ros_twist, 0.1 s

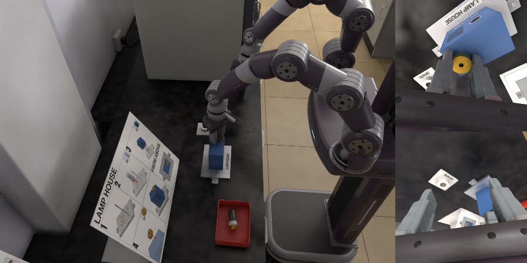R 417 -155 169, 21 31 -93, -82 58 0, 78. L 488 52 117, 0 0 -100, 69 72 0, 26. Base. Camera 438 856 1047, 10 -66 -74, -99 -10 -4

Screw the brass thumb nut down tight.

right_twist: {linear: {x: 0.000, y: 0.000, z: 0.000}, angular: {x: 0.00, y: 0.00, z: 0.00}}
right_gripper: {position: 0.078}
left_twist: {linear: {x: 0.000, y: 0.000, z: 0.000}, angular: {x: 0.00, y: 0.01, z: -0.24}}
left_gripper: {position: 0.000}
cmd_vel: {linear: {x: 0.000, y: 0.000}, angular: {z: 0.00}}
